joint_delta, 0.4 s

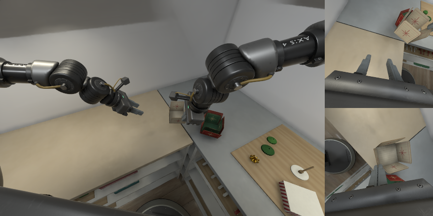R joints 116 13 -108 122 -59 -4 -80, 467 -35 1016, 26 22 -94, 95 13 29, 0. L joints 107 52 -114 128 -38 -12 -73, 505 181 999, 38 -52 -77, -80 -60 0, 45. Torso joints 729. Base. Camera 129 11 1425, 68 10 -73, 14 -99 0

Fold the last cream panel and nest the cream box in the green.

R505515498519493499509499 L500499500500500499501500 B500500500
